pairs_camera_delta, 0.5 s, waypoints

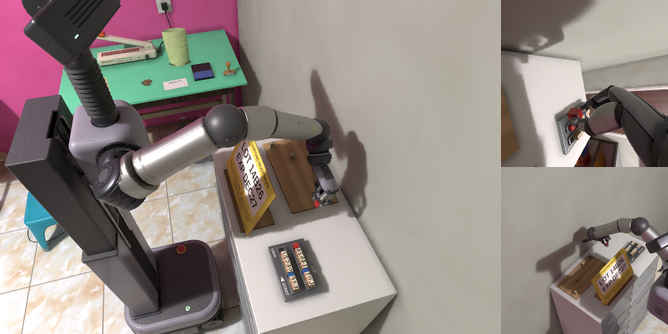R 192 97 925, -28 77 58, 57 62 -54, 4, tips 14 28 104, 14 52 105, 6 37 53, -8 36 47. Base. Camera 899, -2 -65 -76

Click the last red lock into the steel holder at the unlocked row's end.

position x=-45 y=+48 z=-28 rotation rx=+1.2 ry=+35.8 rz=+43.4 grip=-4 thumb thumb_x=+1 thumb_y=+8 thumb_z=-2 index index_x=+1 index_y=-9 index_z=-3 middle middle_x=+0 middle_y=+0 middle_z=+0 ring ring_x=+0 ring_y=+0 ring_z=+0 | base forward=+0 left=+0 turn_left=+0.0
